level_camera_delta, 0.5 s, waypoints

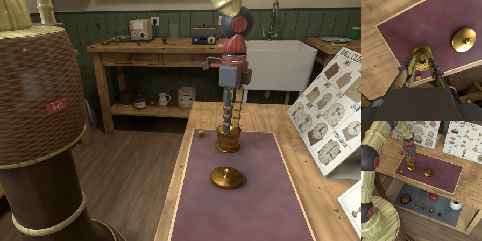R 140 330 659, 0 100 0, -48 0 -88, 37. Camera 1223, -1 44 90, 100 2 0

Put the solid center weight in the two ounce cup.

R466486526500501500500
